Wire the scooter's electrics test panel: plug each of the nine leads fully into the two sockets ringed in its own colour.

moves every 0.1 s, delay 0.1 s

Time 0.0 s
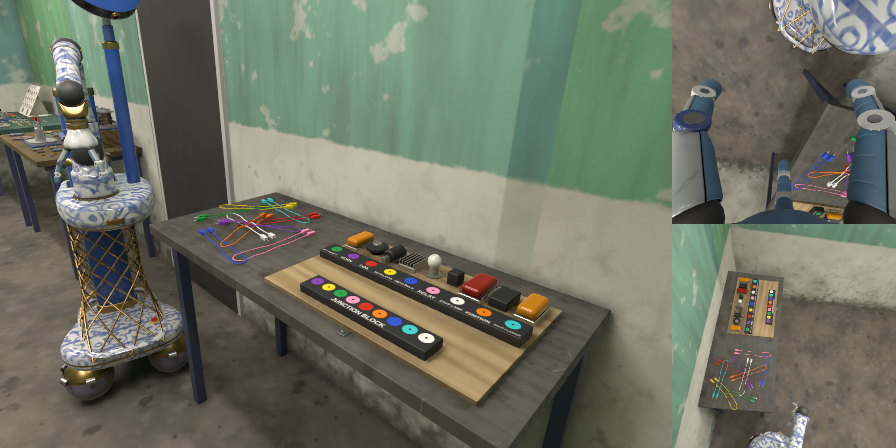C522 R306588584500600500585500553142t500418647i571541647m429541647e270497651

hold
B502498501
B507494504
B513487508
B520480512
B527474515
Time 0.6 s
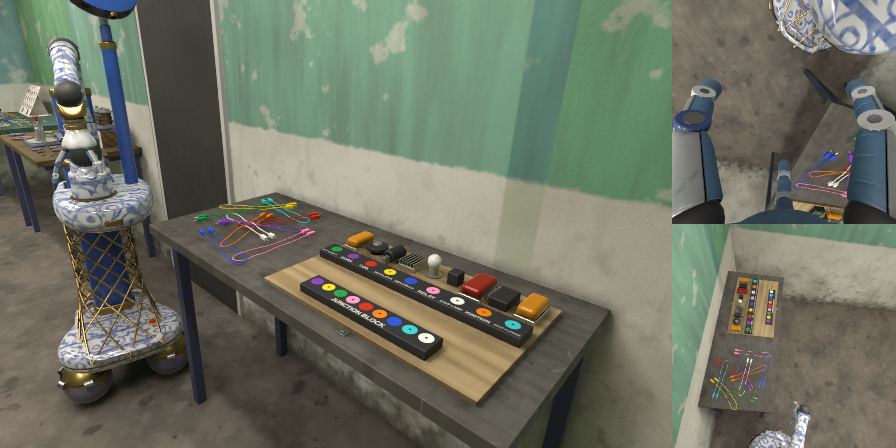C522 R307588580500600500584500554142t500418647i571541647m429541647e270497647

B533469518
B537464521
B542460524
B545458526
B548455528
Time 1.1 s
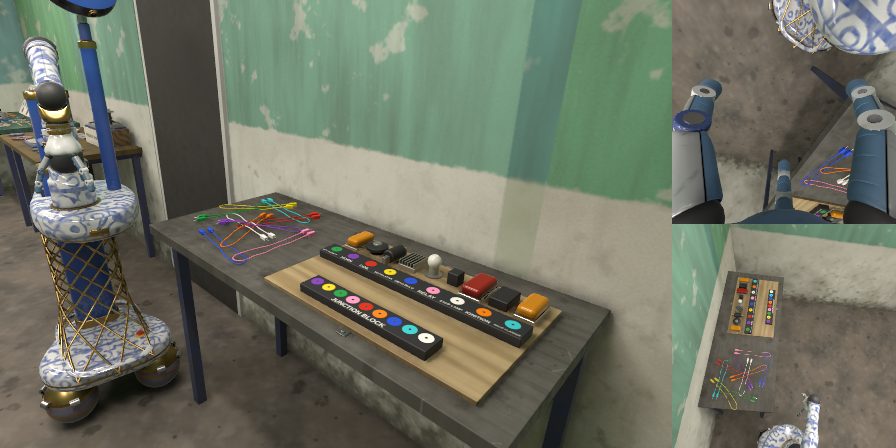C522 R308588554500600500579500561142t500418647i571541647m429541647e265497617

B550454528
B551453529
B550453528
B548454528
B545457526
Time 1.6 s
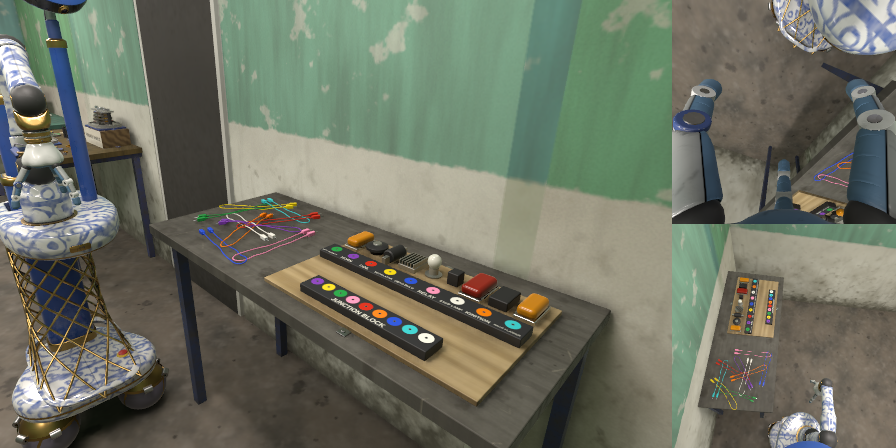C522 R312588523500600500572500569142t500418647i571541647m429541647e264497581

B542460524
B538464522
B534468519
B528474516
B521480512
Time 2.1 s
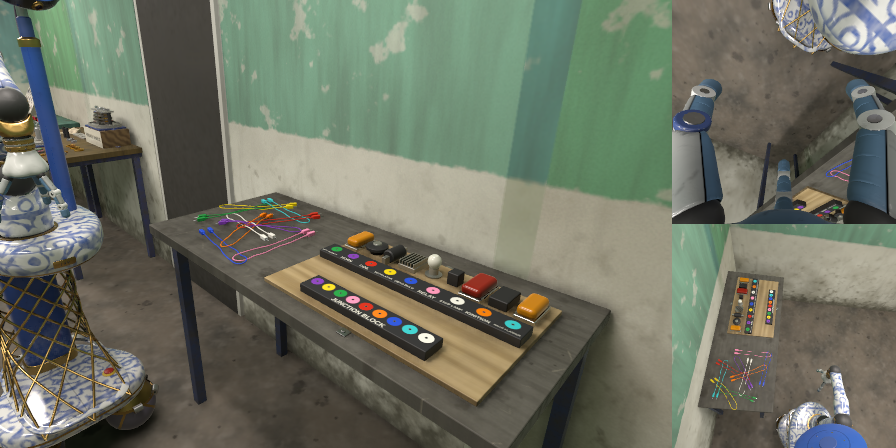C522 R318588503500600500567500574142t500418647i571541647m429541647e264497559

B514486509
B508492505
hold
hold
hold
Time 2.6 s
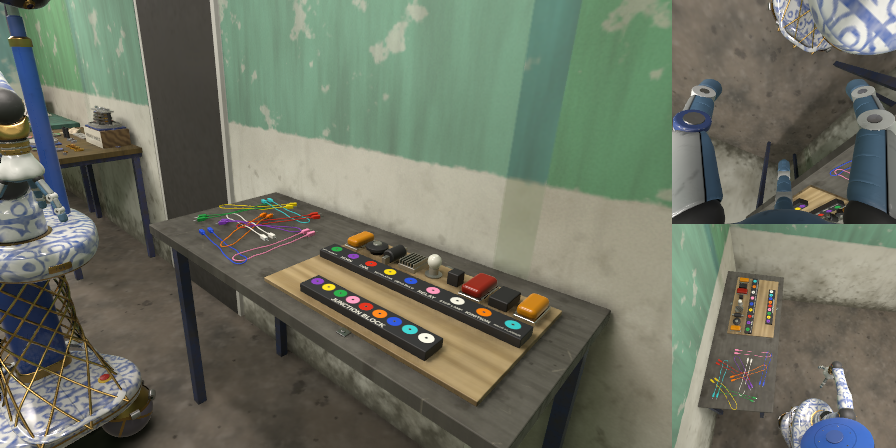C522 R320588497500600500566500575142t500418647i571541647m429541647e265497550

hold
hold
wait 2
B502499503
B505496507
B509492513
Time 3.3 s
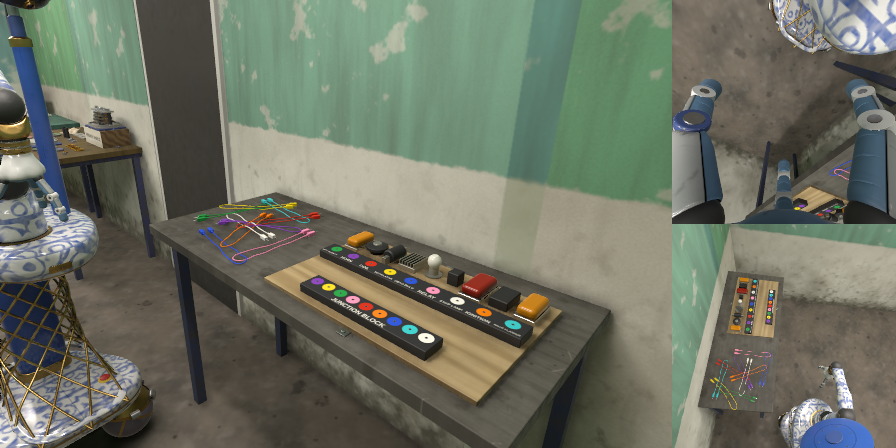C522 R320588497500600500565500576142t500418647i571541647m429541647e265497550

B513489519
B518487524
B522485529
B525482534
B528479539
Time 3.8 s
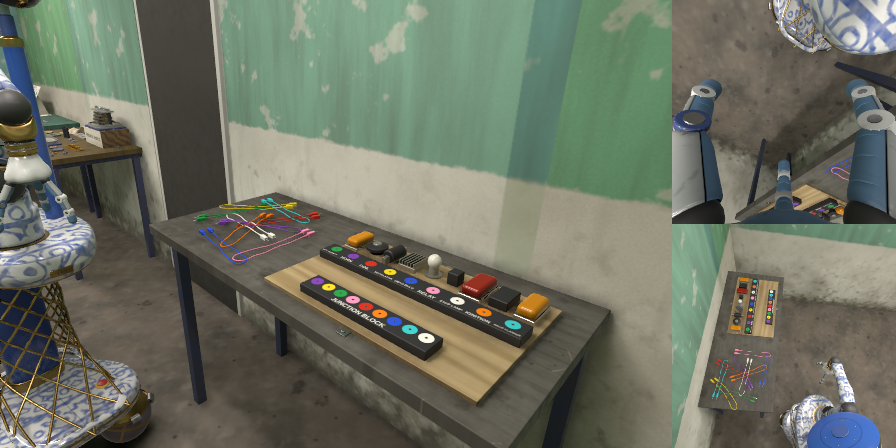C522 R328588492500600500559500581142t500418647i571541647m429541647e268497541

B531476544
B535474548
B538473552
B541471556
B544469560
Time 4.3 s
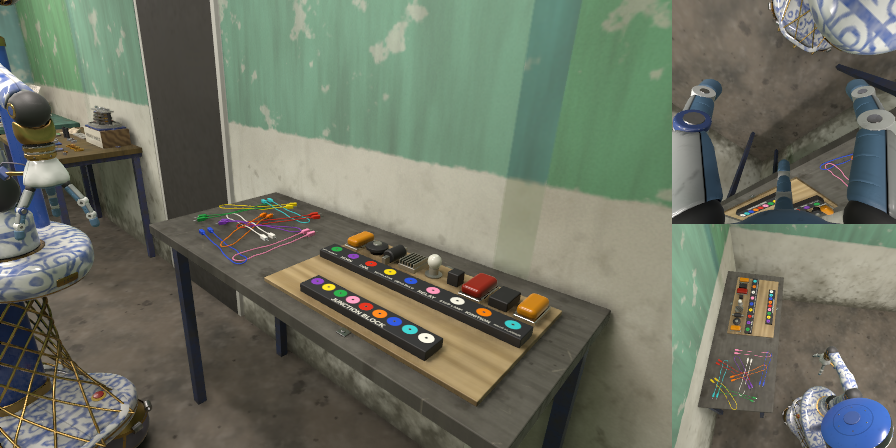C522 R344588483500600500544500590142t500418647i571541647m429541647e277497522

B547467563
B549466566
B550465568
B552464570
B553463572
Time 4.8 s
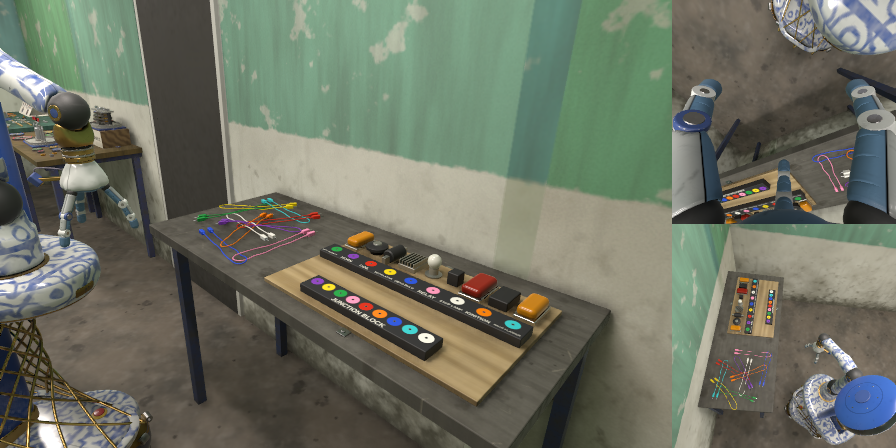C522 R369588477500600500521500598142t500418647i571541647m429541647e293497499

B554463573
B555463574
B556462574
B555462575
B555462574
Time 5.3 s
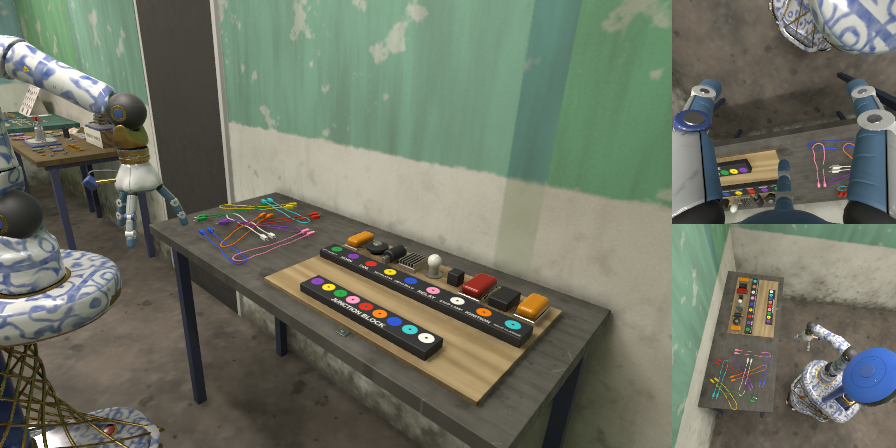C522 R398588477500600500493500600142t500418647i571541647m429541647e319497478

B554462573
B554463572
B552464571
B551465569
B549466566
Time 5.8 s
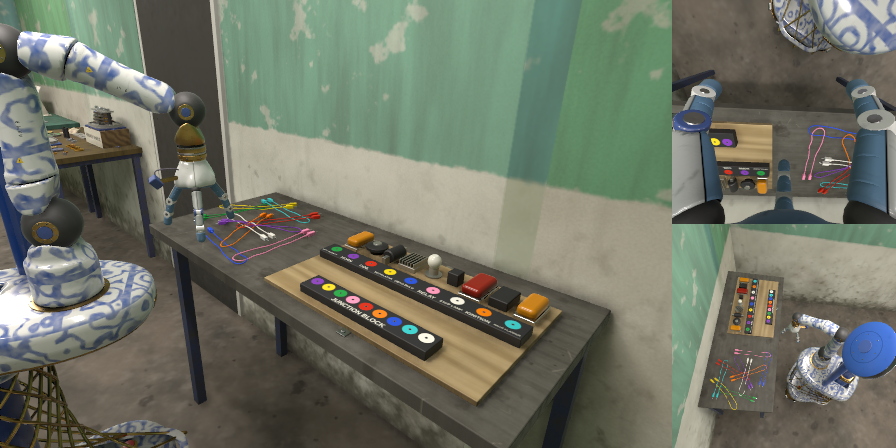C522 R425588485500600500467500594142t500418647i571541647m429541647e349497465

B547467564
B544469561
B542470557
B539472553
B536474549
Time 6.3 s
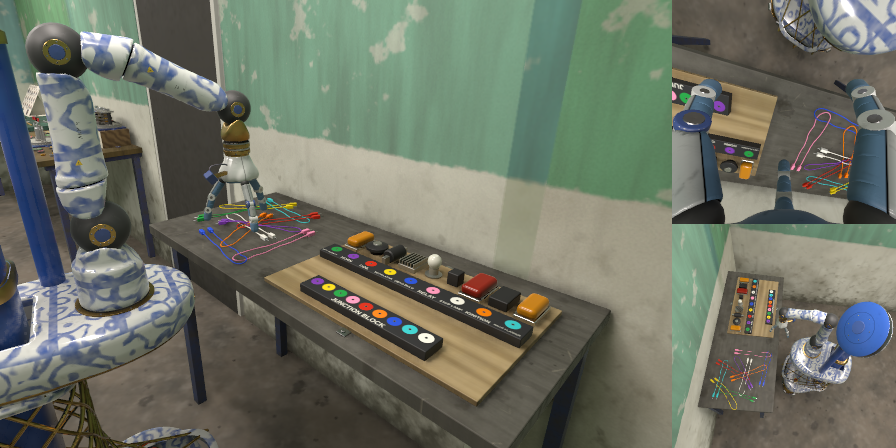C522 R448588498500600500445500584142t500418647i571541647m429541647e382497460

B532476545
B529478540
B526481535
B522484530
B518487526
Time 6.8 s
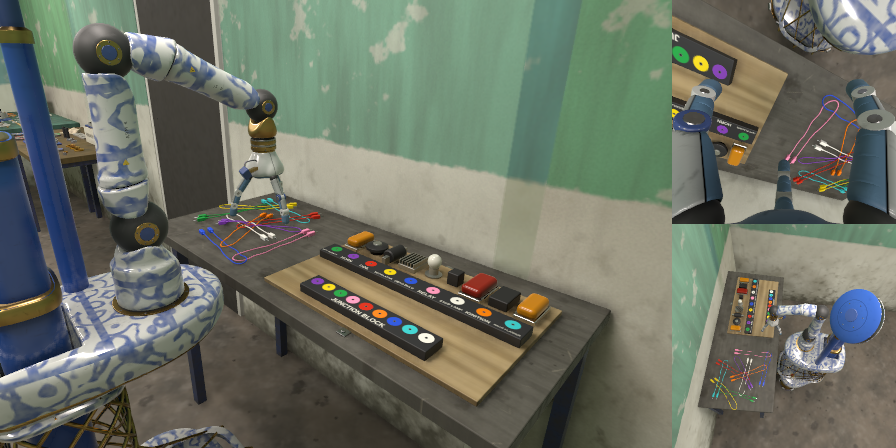C522 R459588507500600500434500575142t500418647i571541647m429541647e397497461

B514489520
B511492515
B507495509
hold
hold
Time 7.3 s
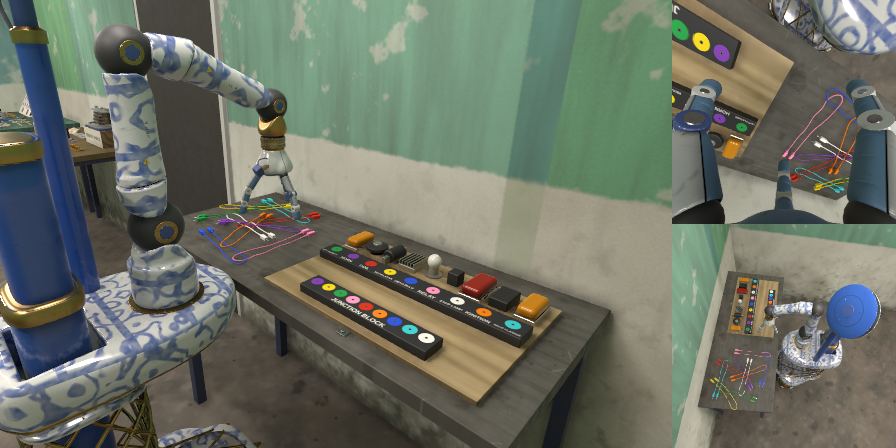C522 R463588512500600500430500571142t500418647i571541647m429541647e405497462

hold
hold
hold
R499500508t500505500i495497500m505497500
R498501517t500511500i491495500m509495500
R498502525500499500500t500512500i490494500m510494500
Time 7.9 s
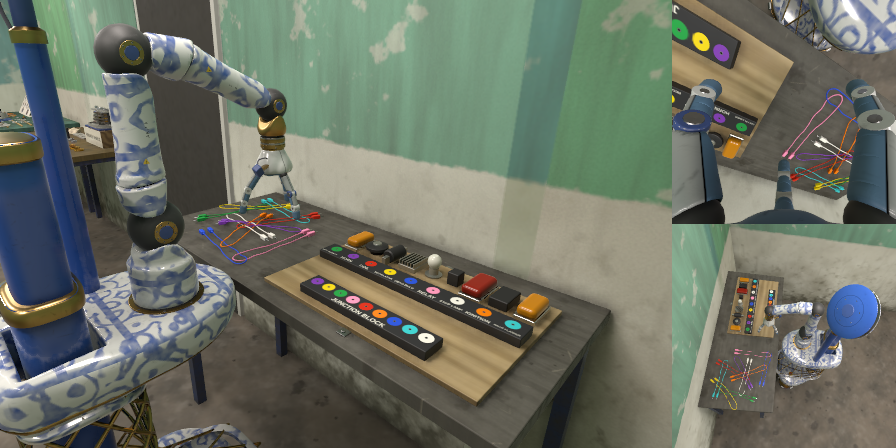C522 R462588513500600500430500572142t500419647i570540647m430540647e406497463

R497503530501497499500t500510499i491495499m509495499
R497503531503491497500t500507500i491495500m509495500
R496502530505485495500t500505500i490495500m509495500
R497502530505482494500t500505500i490494500m510494500
R497502530505482493500t500506500i490494500m510494500
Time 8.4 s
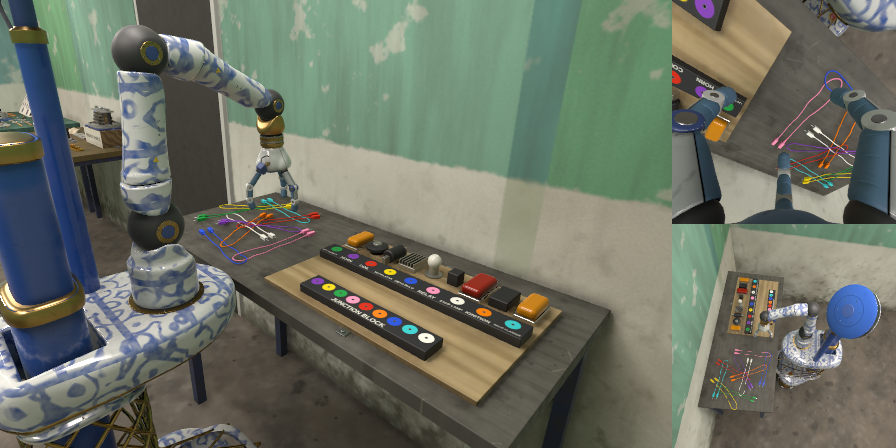C522 R461590530505600504420501560110t500435647i553531647m447531647e411497469

R497502530505483493500t500507500i490494500m510494500
R496502529505483493500t500508500i490494500m510494500
R496503529504483492500t500508500i490494500m510494500
R497503530503483492500t500509500i490494500m510494500
R497502530503483492500t500509500i490494500m510494500
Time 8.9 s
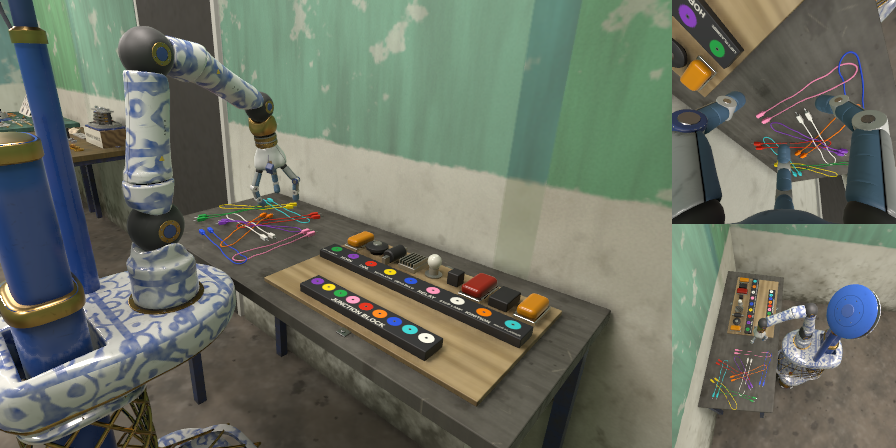C522 R459591546515598514406510532080t500446647i539522647m461522647e412498473

R497502530503483491500t500509500i489494500m511494500
R496502529503483491500t500511500i489494500m511494500
R496503529502483491500t500512500i489494500m511494500
R497503529502484490500t500512500i489494500m511494500
R497503530502484489500t500512500i495497500m505497500
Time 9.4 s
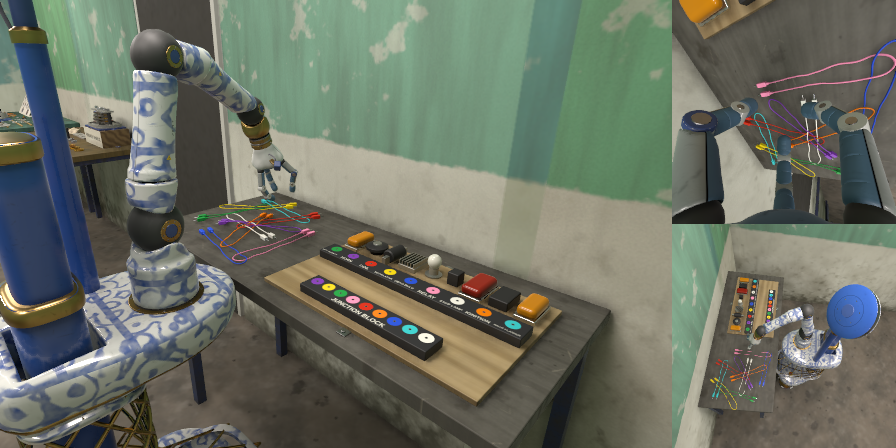C522 R457593562524594524403524501046t500462647i524514647m476514647e415499480

R497502530501484489500t500513500i495497500m505497500
R497502530501484489500t500512500
R497503529500484489500t500504498i492495497m508496497
R497502529500485489500t500512494i482489490m519489490
R497502530500485488500t500502499i498499499m502499499
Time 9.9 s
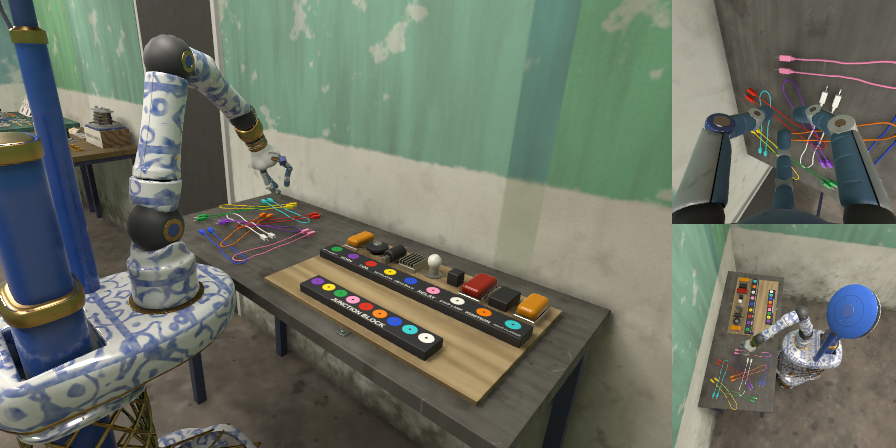C522 R456594578533588533413543474023t500477646i515509646m485509646e418502489

R497503529500485488500t500510498i492496496m508495496
R497503529499485488500t500512496i489494493m511494493
R497502529499486487500t500498502i508505503m492504503
R497502530499486487500
R497502528499487487500
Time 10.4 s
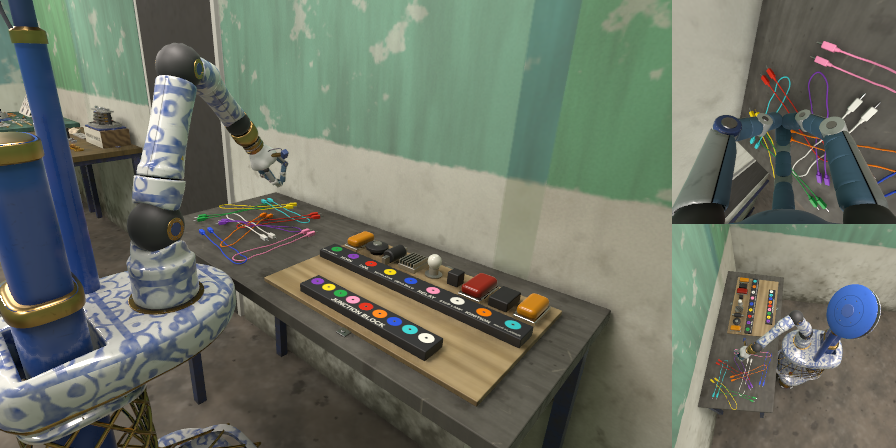C522 R455595593541581541433557454001t500489642i506503641m494503641e418505497

R498502517499492492500t500496502
R499500506500497497500i502501501m498502501
hold
hold
hold
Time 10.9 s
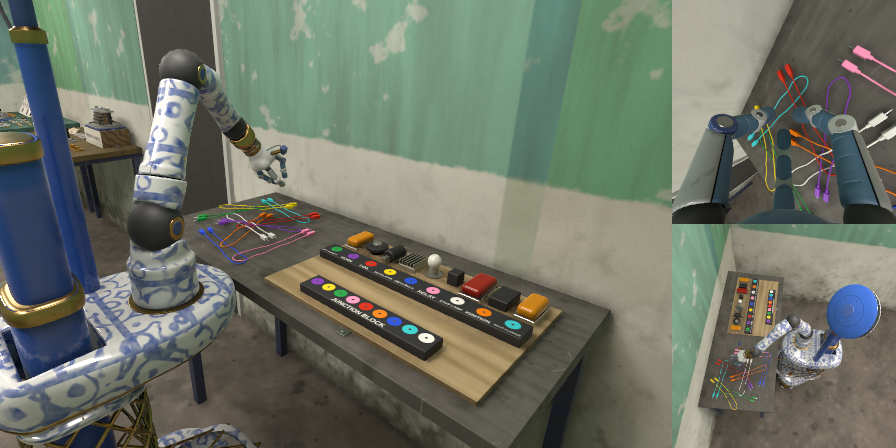C522 R454596601545577546446564445024t500480647i517510646m483510646e418507502

B497494500
B492484500
B487473500
B483465500
B482461500
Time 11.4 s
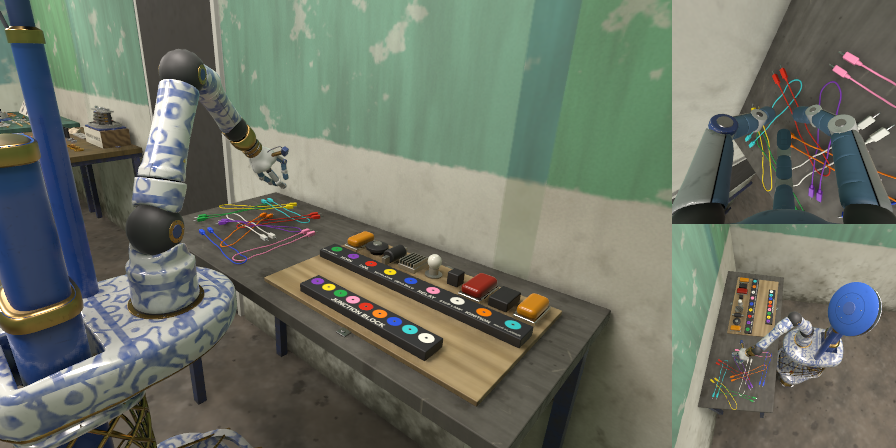C522 R456596592545577546446564445024t500480647i517510646m483510646e421507492

B482462500
B484467500
B488475500
B493486500
hold
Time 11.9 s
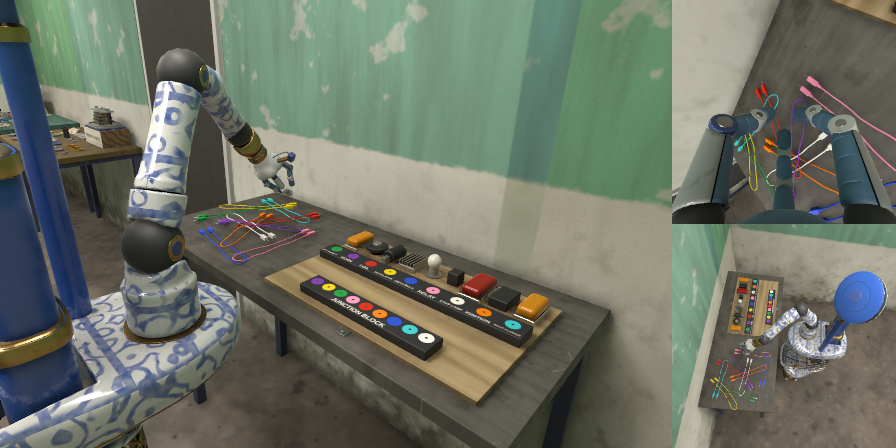C522 R462595575545577546446564445024t500480647i517510646m483510646e426507477

hold
hold
hold
hold
hold
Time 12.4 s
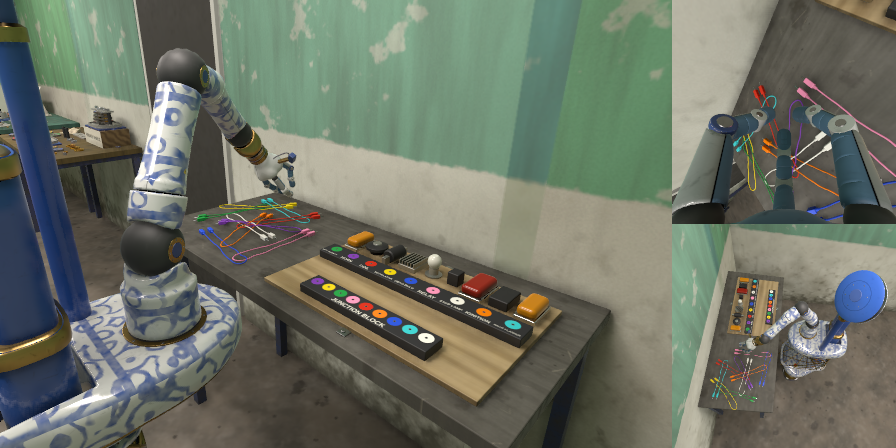C522 R463596574545577546446564445024t500480647i517510646m483510646e426507476

R500498500
R500492500e500492500
R500484500e500483500
R500477500e500478500
R500473500e500477498
R500474500e500477498
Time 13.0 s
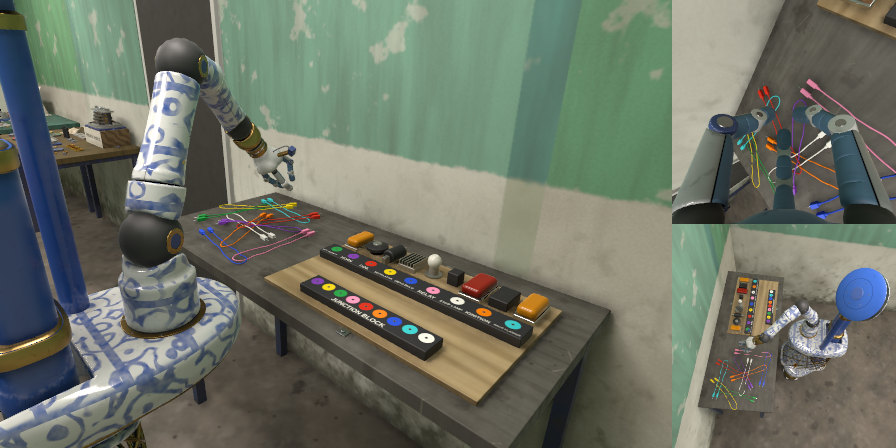C522 R463589574545577546446564445024t500480647i517510646m483510646e426501475

R501476499e500478499
R501479500e500479500
R500479500e500479500
R499479500e500479500
R500482500e500480501
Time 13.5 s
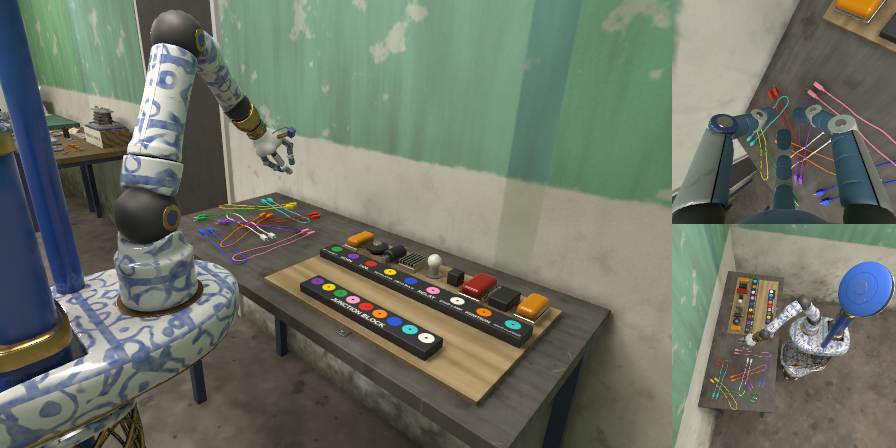C522 R463576574545577546446564445024t500480647i517510646m483510646e426487475

R500490500e500484503
R500497500
hold
hold
hold
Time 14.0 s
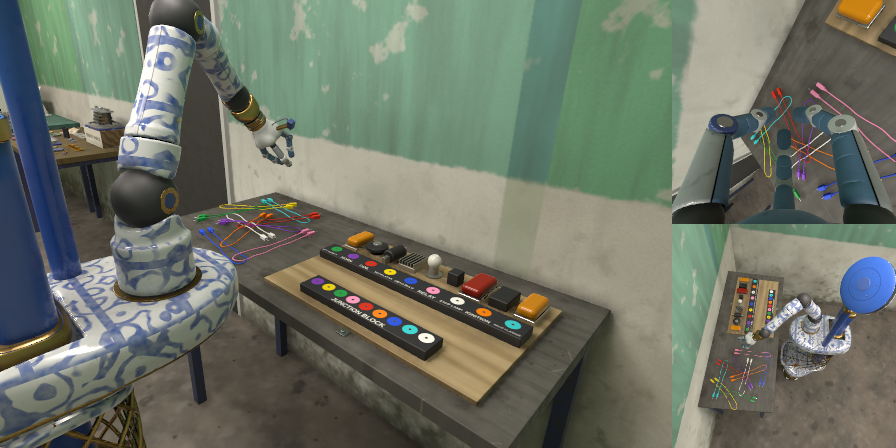C522 R463572574545577546446564445024t500480647i517510646m483510646e426483476

hold
R500511500
R501525500
R501536501
R501541502
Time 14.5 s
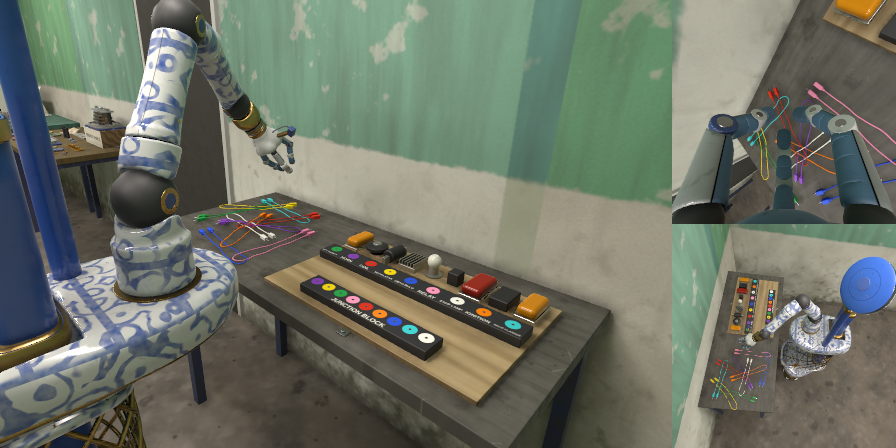C522 R463579574545577546446564445024t500480647i517510646m483510646e426485478

R502547502
R504551504
R506552506501500499500
R507550508
R507544508
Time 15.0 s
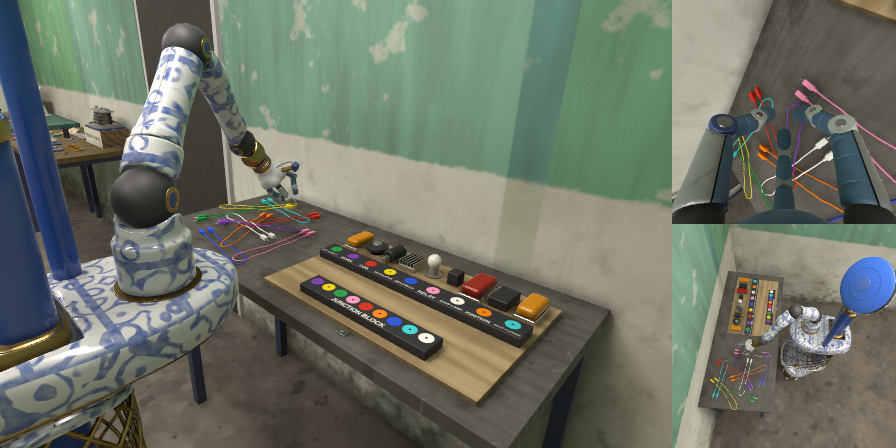C522 R465608577545577545446564445024t500480647i517510646m483510646e423498497

R508538508
R508530507
R506523505
R503513503
hold
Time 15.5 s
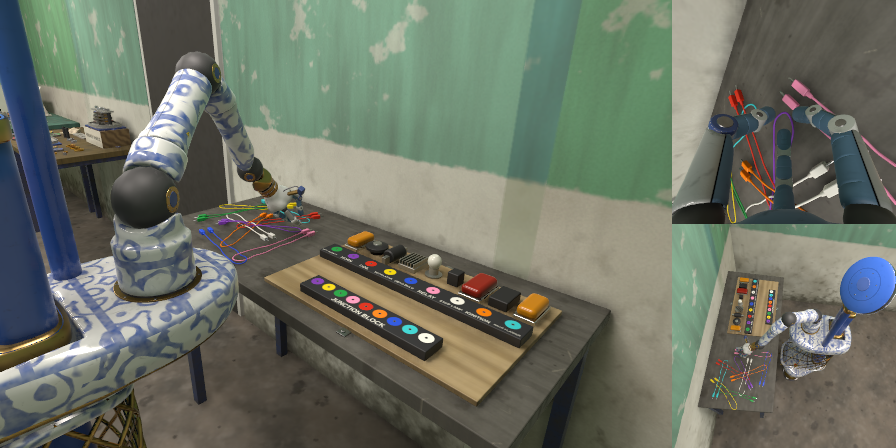C522 R468623580545577545446564445024t500480647i517510646m483510646e425509506

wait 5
R500499500
hold
hold
hold
R501509502
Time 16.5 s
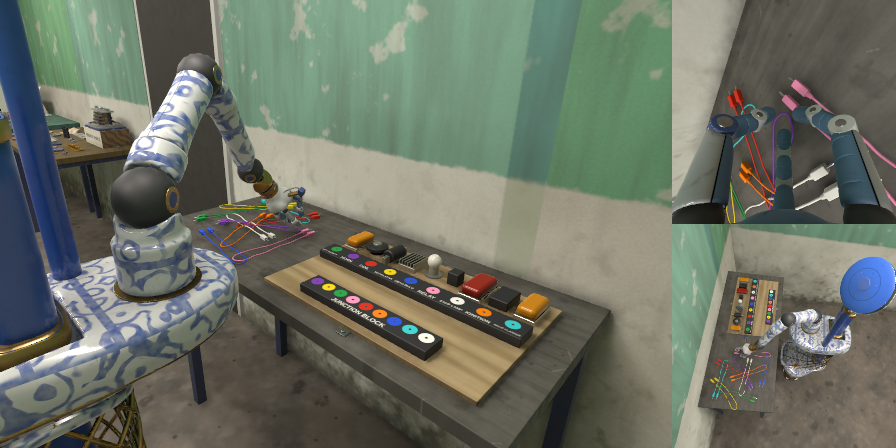C522 R468623580545577545446564446024t500480647i517510646m483510646e425509506

R501518504
R502523505500501500500
R502521504
R502515504
R504509504
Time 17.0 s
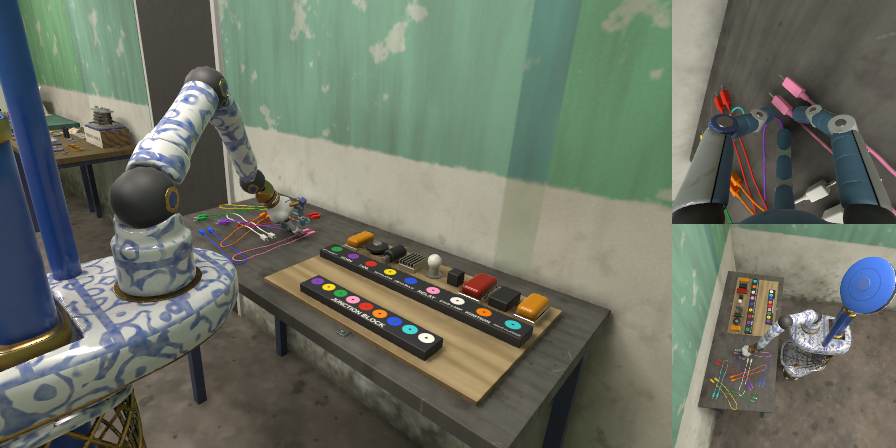C522 R469632582546577545446564446024t500480647i517510646m483510646e427517511

R506504504
R507502505
R509502507i501501501
R508503506m499502501
R506503504
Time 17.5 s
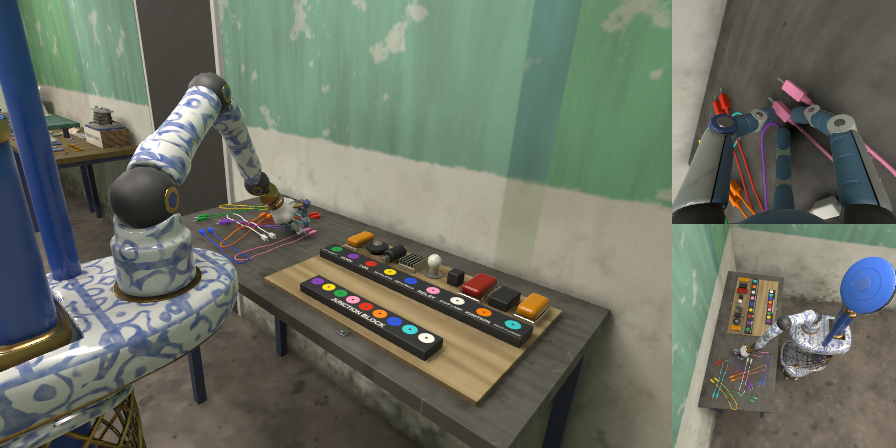C522 R472633585546577545445564446022t500480647i516508646m484508646e428519512

Ri502503502m498503502
Rm498504502
hold
R501501500i503504503m497505503
R502498501500498500500i504505503
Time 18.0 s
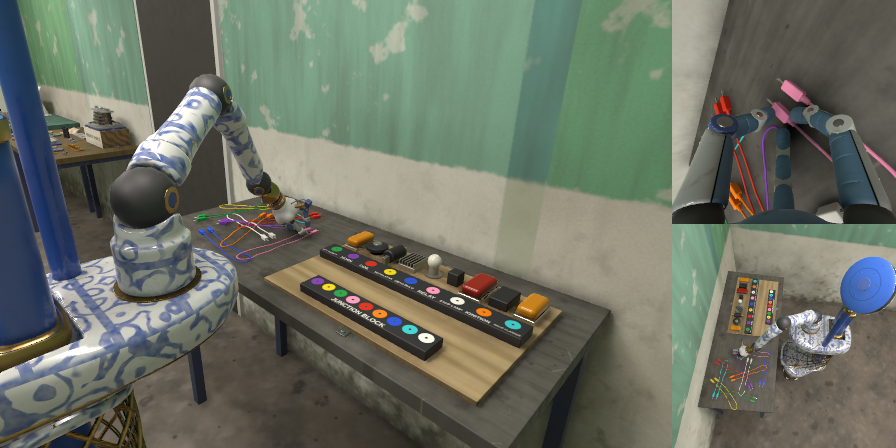C522 R473634585546577545446564446021t500480647i515508646m484508646e429520512

R504496502500497500500m497505503
R505497505i504504501m497504502
R505499508500499500500
R503502506500499500500i500500499
R501505502m499501500
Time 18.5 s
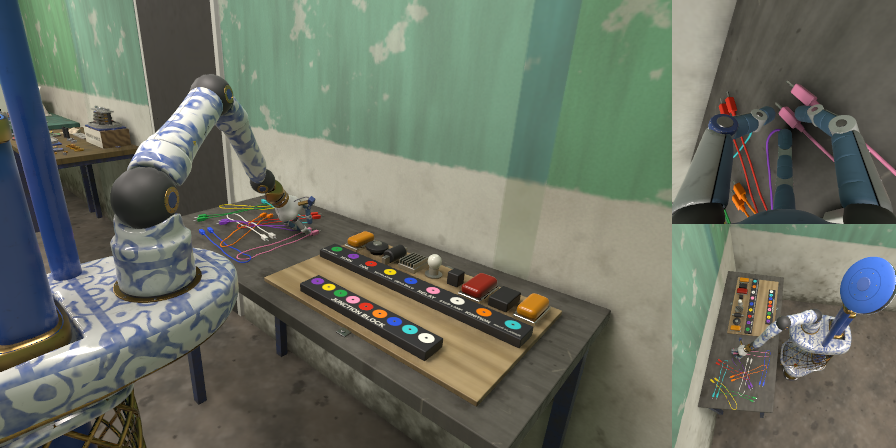C522 R475632588544577547447564445027t500480647i519512648m482512648e429520512

Ri499499500
Ri499500500
R501503501
Rm498503501
Ri499501500
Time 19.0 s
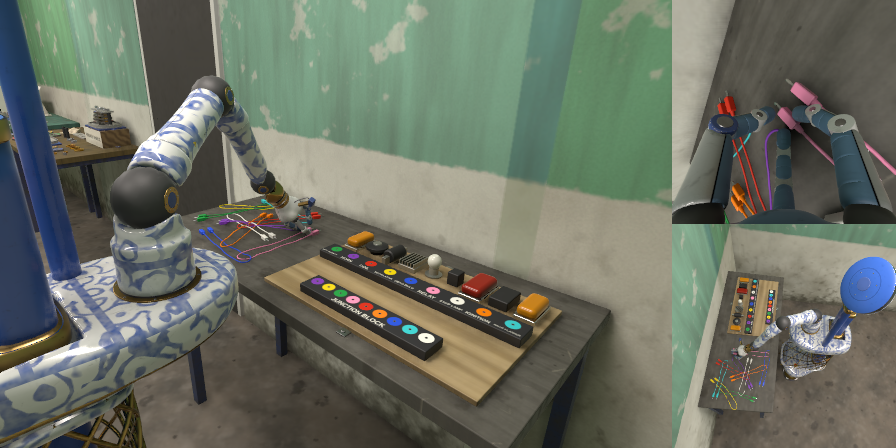C522 R475633588544577547447564444024t500480647i518509647m483509647e430521512

hold
R501503500t500506500i495498500m504499500
R501505500
R502507500m504499500
R501506500t500506500i496499501m504500501
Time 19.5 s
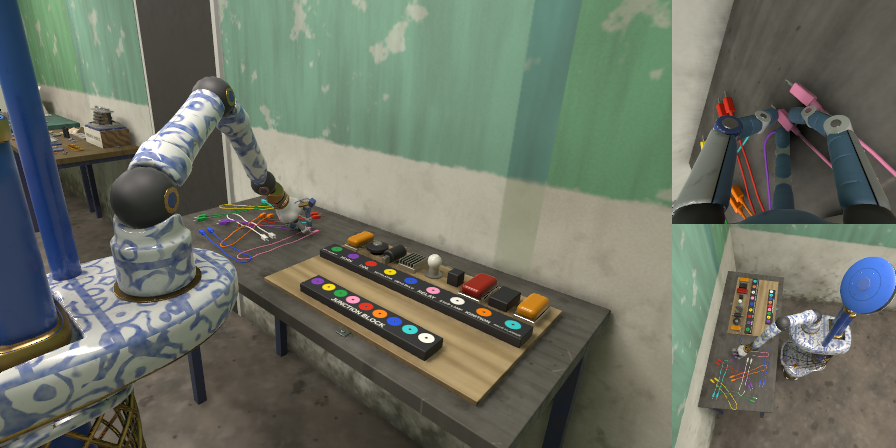C522 R475634588544576547447564444014t500485647i513506646m486506646e430521512

R501505499t500502499i499502500m501502500
R501505500t500507497i493499498m507499498
R502506500t500512494i487496494m514496494
Rt500514493i484495492m516495492
Rm515495493
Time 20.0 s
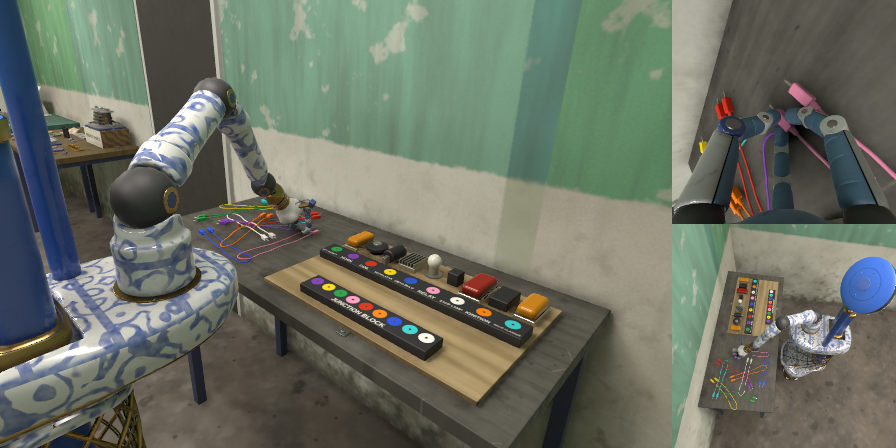C522 R475634588544576547448565445009t500487647i511503645m488503645e431522512

hold
R501505499
R500502500
R500496500
R498493502
R495494504t500509496
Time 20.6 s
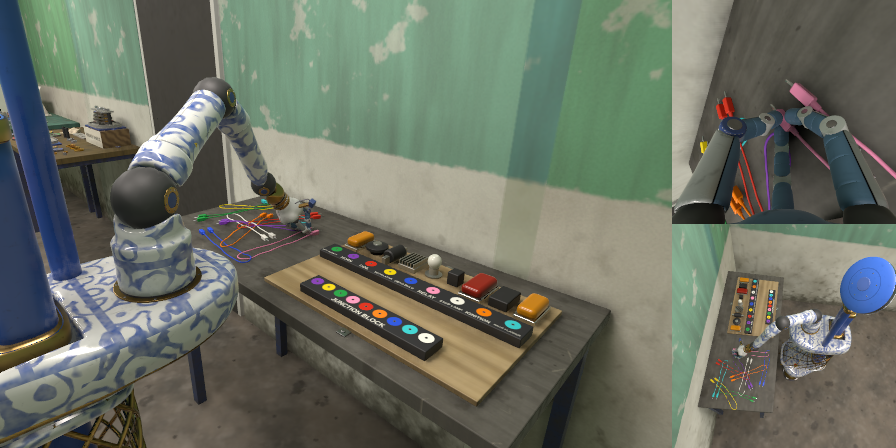C522 R475634588544576547448565445006t500491645i511503645m488503645e430521512

R493496506
R493500506
R494503505e492505504
R497504503
R499503502
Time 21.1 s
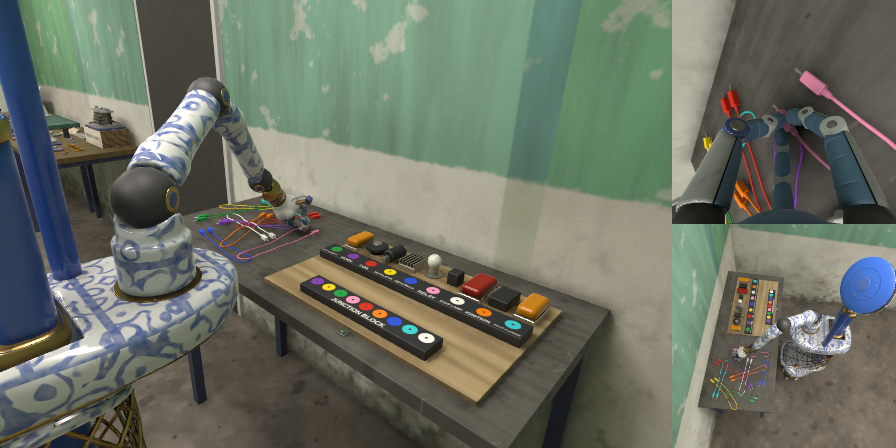C522 R472633591544577547447564444005t500493644i511504646m488504646e426522513

hold
hold
R499501500
Rt500505497i489495494m511496494
R499502500t500502499i496498498m504499498
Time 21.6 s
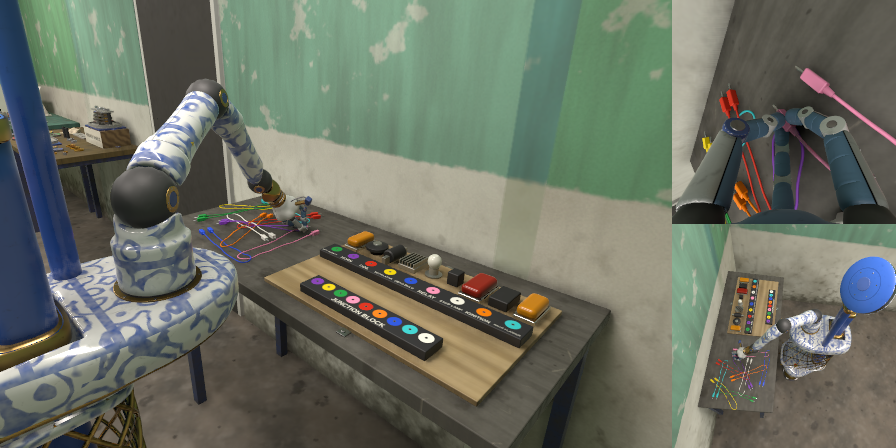C522 R472633591544576547447565445005t500493644i511504646m488504646e426523514

Rt500499500i501500500m499500500
Rt500499500i501501500m499501500
Rt500498500i501502500m498501500
Rt500498500i501502500m498502500
Rt500493500i504504500m495504500
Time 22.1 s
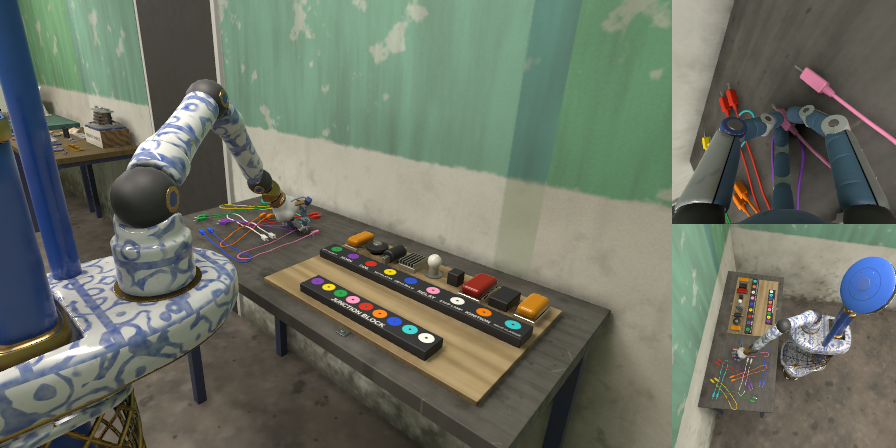C522 R472634591544576547447565444010t500490645i514505646m486504646e426523514

Rt500490501i505505500m494506501
Rt500490501i504504500m494507501
Rt500494501i503505501m497505501
Rt500499501i503505502m498505502
Rm499505502
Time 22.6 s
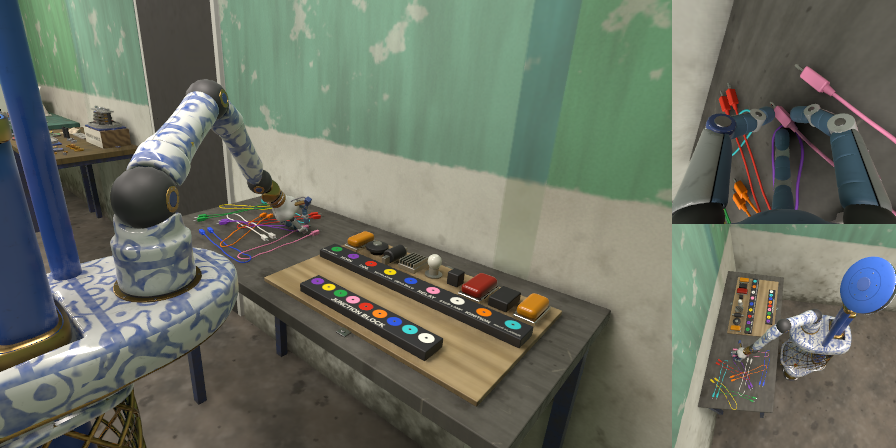C522 R472634591544576547447565444023t500479646i517508645m482508645e426523514

Ri503505502m499506502
Ri503506502m498506502
hold
R500501499i503506502m498507502
R500499499m498507503
R500494499i503506503
R499490499i503505502
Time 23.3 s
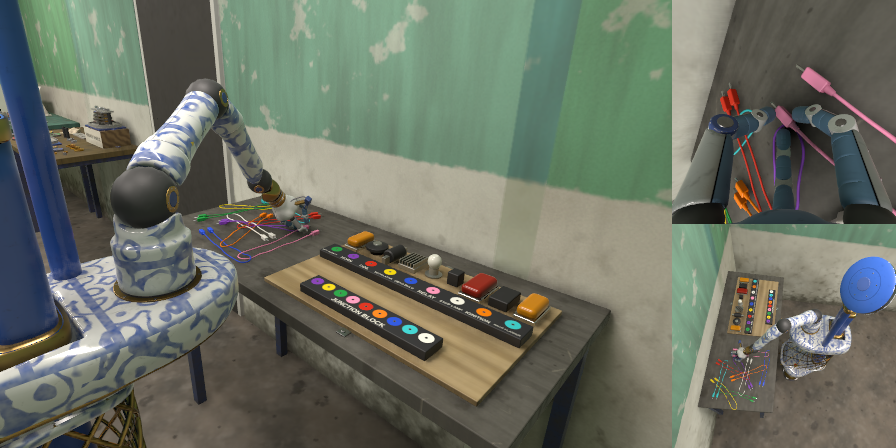C522 R472633591544576547447565445024t500480647i517510646m483510646e426523514

R496484495i500500501m499502501
R492480491i498496499m501497499
R490478489m502495498
R491481490
R495488493
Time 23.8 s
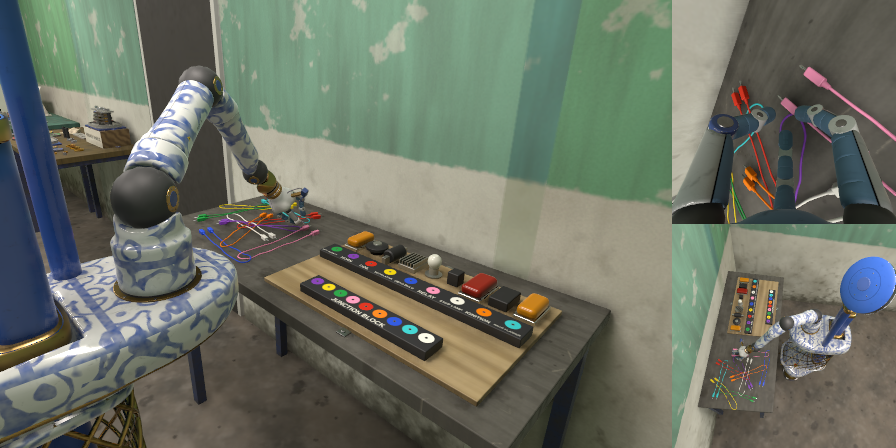C522 R469625588544576547448565444027t500480647i518511648m482512648e424515510

R498496497i499499499
hold
hold
R501501502500496500500
R502503502500493500500
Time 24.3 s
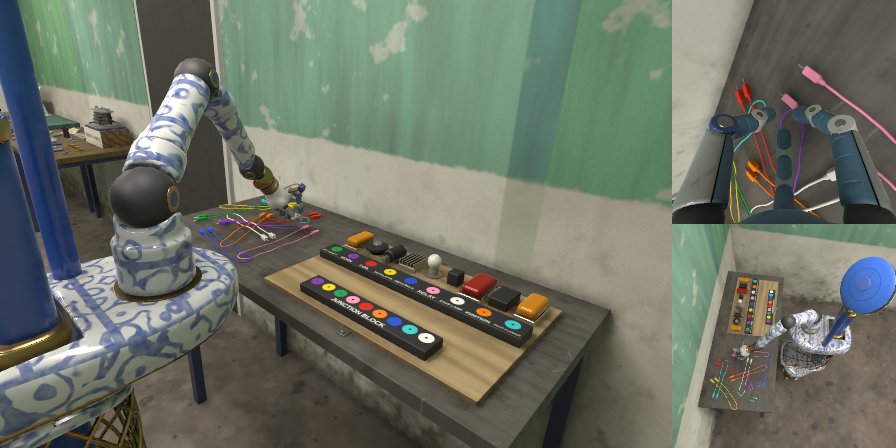C522 R468622586544576547448564444024t500480647i517510646m483510647e423511508

R502503501500495500500
R501502500
hold
hold
hold
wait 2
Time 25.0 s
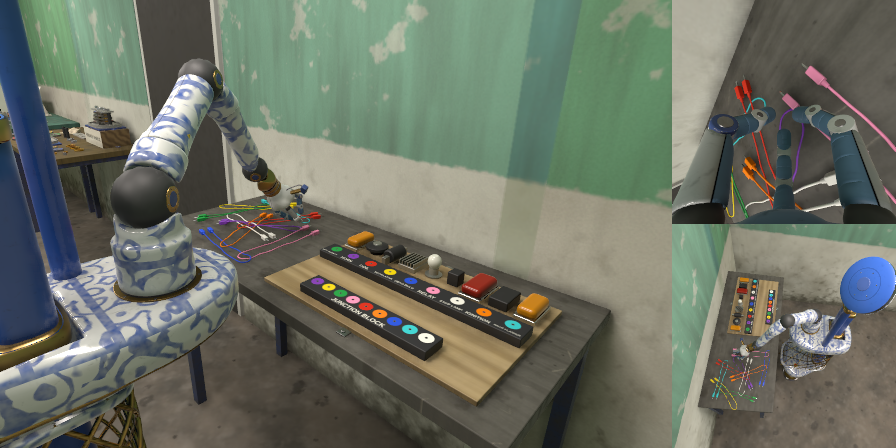C522 R468623587541577550451564441024t500480647i517510646m483510647e425512508

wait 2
R503506502
R506512505
R508515507500501500500
R507514508
R507514507500501500500
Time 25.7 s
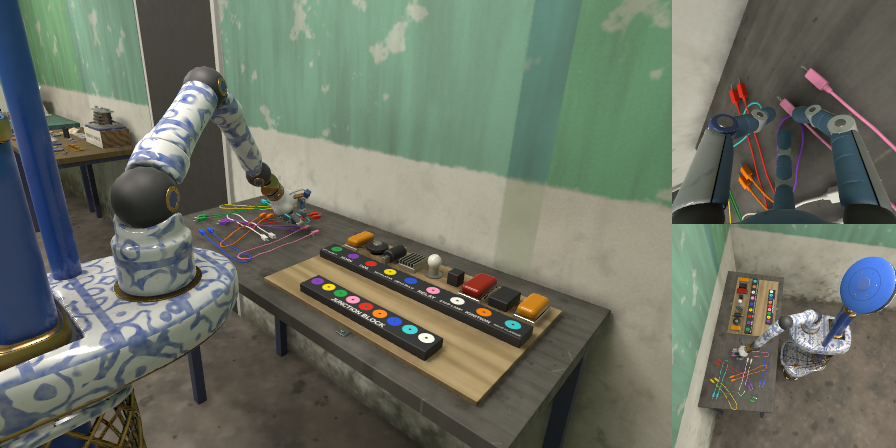C522 R471628589541577549451564441024t500480647i517510646m483510647e426516510

R507514506e498516508
R505511505500501500500e498512506
R501507503e501507503
R501504501e502504502
R502504501
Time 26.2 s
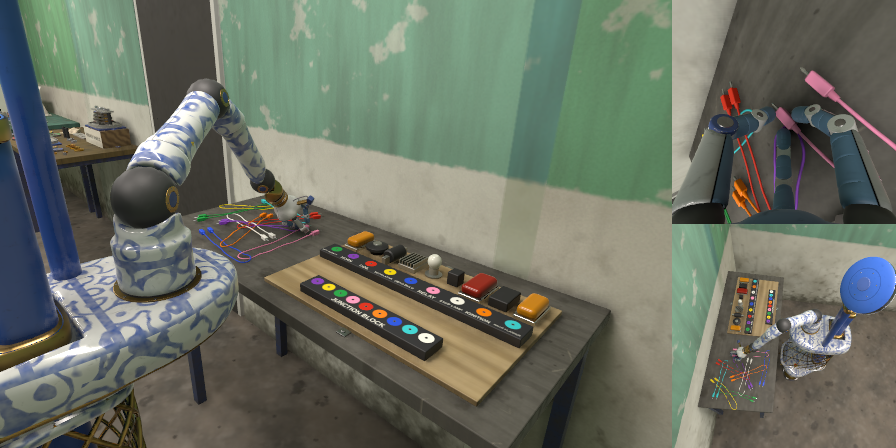C522 R473633592542577548450564442023t500480647i517509646m483509646e427523514

Rm499502501
Ri501503501
Ri501503502m498504502
Ri502504502
Rt500503500i500502502m501502502
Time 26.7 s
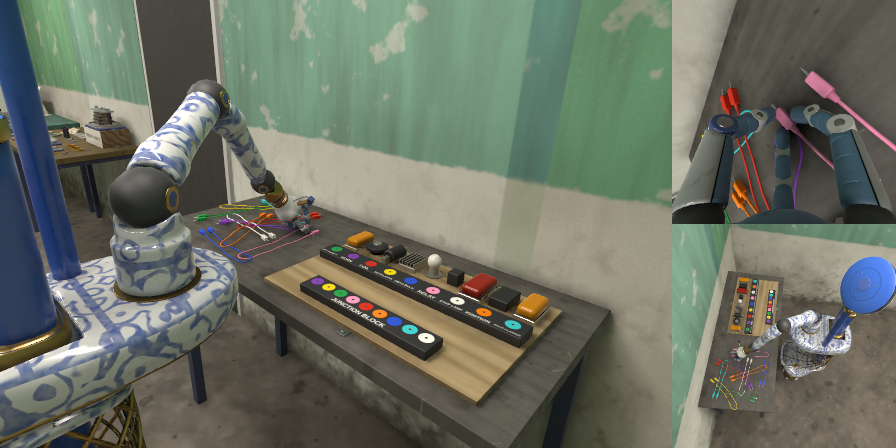C522 R473634592542577549450564442021t500480647i516508646m484508646e427523514

R501503502500499500500t500505500i497500501m503500501
R501504503500498500500t500505500m504500501
R501505502t500505500i496499501m504499501
R501505501t500505500i500502501m504500501
Rt500504498i496500499m504500499
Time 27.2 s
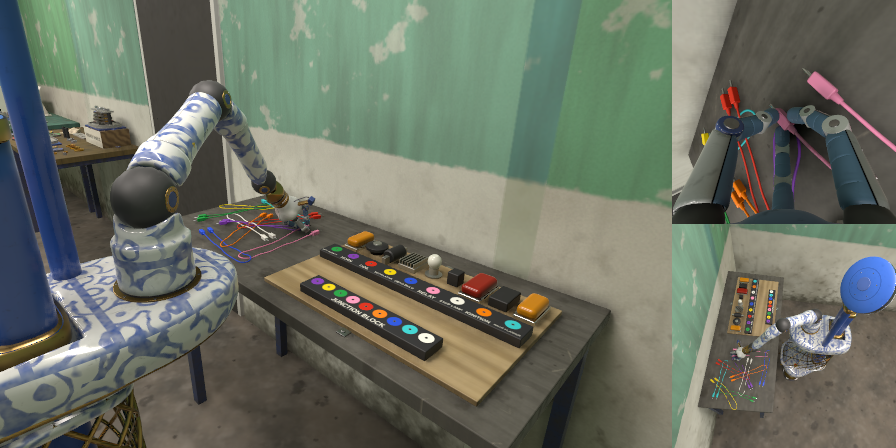C522 R473634592541576550451564442012t500485647i513504646m487504646e428524514

R501505501t500509495i489497495m510497495
Rt500514493i483494492m515494492
Ri483494492m516494492
R501504500
Rm515494492
